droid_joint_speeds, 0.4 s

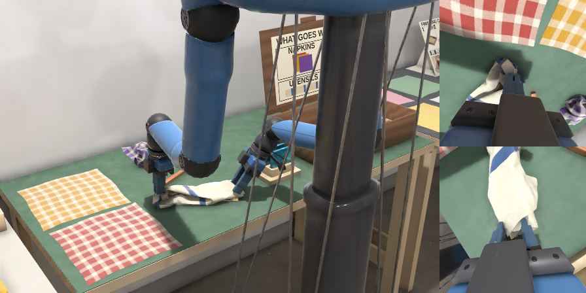R joints -7 -16 99 29 -66 -64, 375 -81 837, 24 47 -85, 89 -45 0, 36. L joints -12 7 83 -2 -84 102, 493 135 848, 11 1 -99, 99 0 11, 2. Torso joints 797. Base. Camera -818 840 1678, 74 -53 -42, -59 -81 -1

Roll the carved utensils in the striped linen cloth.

[-0.19, 0.10, -0.07, -0.06, 0.07, 0.20, 0.63, 0.00, 0.00, 0.00, 0.00, 0.00, 0.00, 0.97, 0.000, 0.000, 0.000, 0.000]
